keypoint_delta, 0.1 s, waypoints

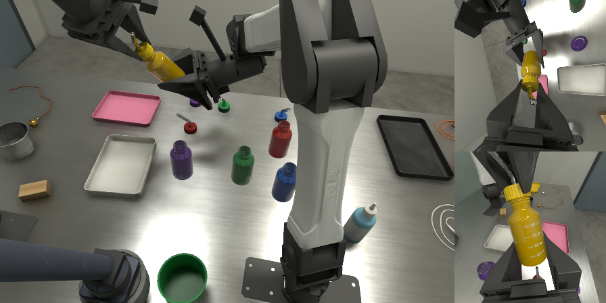R -114 352 514, -92 37 -8, -17 -20 96, 43. L -141 279 491, 32 85 42, -39 52 -76, 31. Camera 527, 3 74 67, 100 -4 0

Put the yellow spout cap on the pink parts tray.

R501500501499498504501500495 L499494497501497504498502497
